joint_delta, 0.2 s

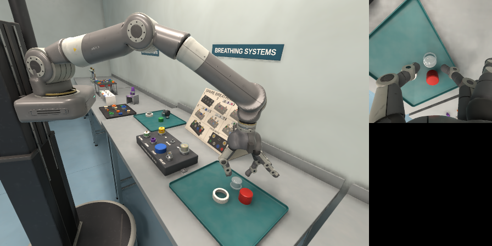R joints 26 67 -5 55 -13 66 -34, 710 -342 76, 3 0 -100, 97 -26 3, 51, tips 0 -38 176, 30 125 157, 0 36 178, -30 123 159. Torso joints 849. Base. Camera 355 -786 487, 26 88 -39, 96 -27 4

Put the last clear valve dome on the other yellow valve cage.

R500505501502504485505501t500499500i500500500m500500500r500503497
